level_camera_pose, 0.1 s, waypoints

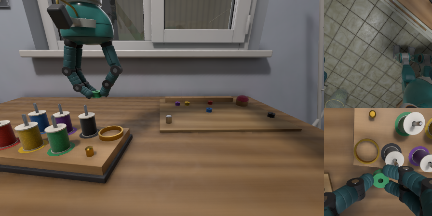R -135 65 295, 0 100 1, -100 0 -3, 11, tips 0 -14 146, 12 14 146, -12 15 146. L -467 -285 -78, 0 100 0, 83 0 56, 126, tips 0 75 145, 12 -74 147, -12 -74 147. Base. Head -34 20. Camera 195, 0 34 94, 100 0 0
R466516324500600501400500497011t500500500i500500500m500500500 L383429230500600500583500556126t500500500i500500500m500500500 B500500500 E500500

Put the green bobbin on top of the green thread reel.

R458515315501600500400501496000t500507497i500494498m500492497 E504499
